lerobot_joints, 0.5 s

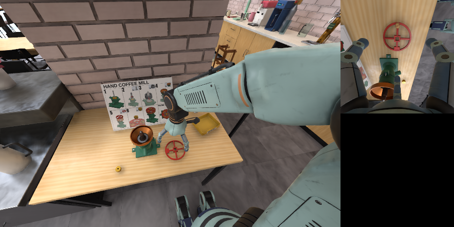R joints -21 0 122 -5 48 -128, 329 126 147, 1 1 -100, -88 48 -1, 134, tips 0 -75 147, 65 38 147, -65 38 147. Torso joints 191. Base. Camera 55 197 638, 66 -11 -74, -17 -99 0
{"j1.pos": -20.8, "j2.pos": -0.3, "j3.pos": 121.6, "j4.pos": -4.9, "j5.pos": 48.1, "j6.pos": -127.8, "grip.pos": 94, "thumb_x.pos": 0.0, "thumb_y.pos": -74.8, "thumb_z.pos": 146.8, "index_x.pos": 65.2, "index_y.pos": 37.6, "index_z.pos": 147.0, "middle_x.pos": -65.0, "middle_y.pos": 37.7, "middle_z.pos": 146.9, "t1.pos": 190.9, "forward.pos": 0.0, "left.pos": 0.0, "turn_left.pos": 0.0}

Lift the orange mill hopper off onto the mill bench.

{"j1.pos": -31.2, "j2.pos": 3.1, "j3.pos": 106.3, "j4.pos": -6.1, "j5.pos": 61.2, "j6.pos": -117.8, "grip.pos": 94, "thumb_x.pos": 0.0, "thumb_y.pos": -75.6, "thumb_z.pos": 146.8, "index_x.pos": 65.1, "index_y.pos": 37.6, "index_z.pos": 147.0, "middle_x.pos": -64.6, "middle_y.pos": 37.5, "middle_z.pos": 147.0, "t1.pos": 190.9, "forward.pos": -0.1, "left.pos": 0.0, "turn_left.pos": 0.0}
